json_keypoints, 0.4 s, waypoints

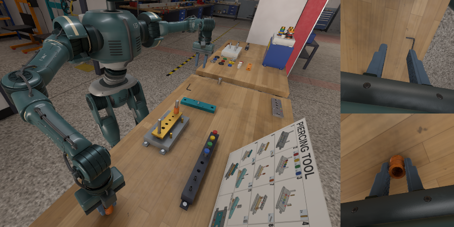R 567 -415 27, 0 -1 -100, 0 100 -1, 25. L 338 347 203, 0 0 -100, -96 -26 0, 35. Base. Camera 829 -471 549, -51 61 -61, 73 68 6
{"right": {"points": [566.8, -413.7, 147.1, 566.8, -437.9, 27.4, 566.7, -392.7, 26.8]}, "left": {"points": [338.4, 346.5, 323.5, 311.2, 339.4, 203.6, 364.5, 354.0, 203.4]}, "base": [0.0, 0.0, 0.000]}

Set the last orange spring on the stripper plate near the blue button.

{"right": {"points": [559.4, -390.2, 189.1, 559.3, -409.1, 69.3, 559.3, -373.8, 68.9]}, "base": [0.1, -0.1, 0.000]}
